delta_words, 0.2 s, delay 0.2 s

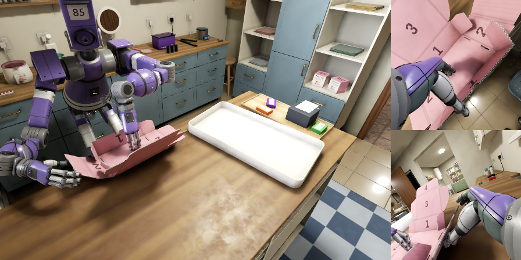R -408 604 567, 81 38 44, 55 -26 -79, 96, tips 14 -13 122, 21 105 124, 4 106 125, -13 106 121. L -281 650 809, -13 95 28, -42 -31 85, 96, tips 15 12 123, 21 -104 125, 4 -104 126, -12 -107 122. Base. Camera 685, 2 60 80, 100 -3 0

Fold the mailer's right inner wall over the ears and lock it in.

R right 56 near 8 tipaway 16 ccw 5 tipleft 4 close 1t502502501i500501500m500500500r501501501 L right 10 down 10 away 6 tipaway 2 cw 11 tipleft 1t500496501i500499500m501492500r500500500 B500500500
